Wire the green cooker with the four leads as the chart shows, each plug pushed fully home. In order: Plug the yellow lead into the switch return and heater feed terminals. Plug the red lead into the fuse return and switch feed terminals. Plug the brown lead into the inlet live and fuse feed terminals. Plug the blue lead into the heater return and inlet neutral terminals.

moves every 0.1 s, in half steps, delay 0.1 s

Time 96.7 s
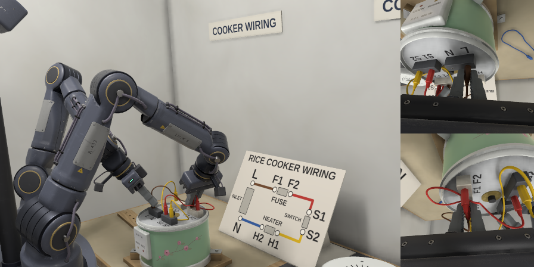C510 R487601556466580549417499444011e450510496 L460601559556581513476501597010e389505600

R498500498500500500510 L496500500500498500510
hold
hold
hold
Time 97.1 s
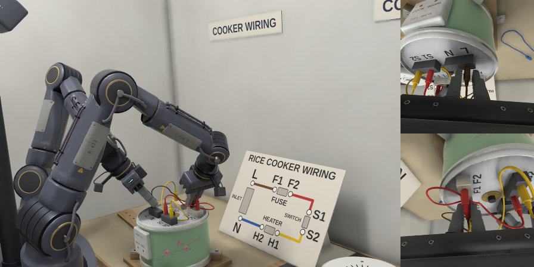C510 R487601556466580549417499444011e450510496 L460601559556581514475501597021e389505600

hold
L500498498
R502492496 L496494498
R508476485 L488484497
R517452470 L478470499
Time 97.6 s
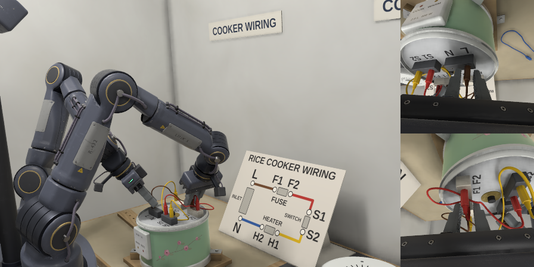C510 R487601555465580549417499444021e450510496 L460601559556582514475501597020e389505600

R527430455 L468454500
R536416444 L463446512
R541412435 L463446543500496502500
R537422437e496496478 L472462572498492504500
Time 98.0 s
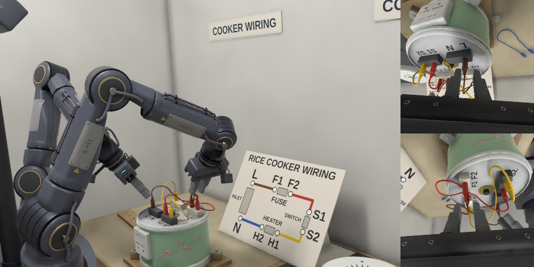C510 R493588547466580549417499444021e447508490 L454592560556581514475501597020e377503601

R530442446 L492492591499488506500
R520464462 L511520599497484506500
R512484479 L523536600497482506500
L525542594499484506500
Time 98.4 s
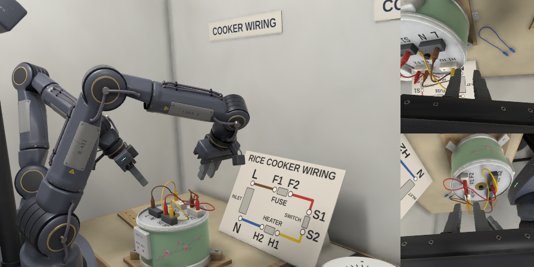C510 R500575536466580549417499444021e447507486 L452590577552584517468501595020e363502602

L525550592499484506500
L526556586497484506500
L523566580497482506500
L520574572499482506500
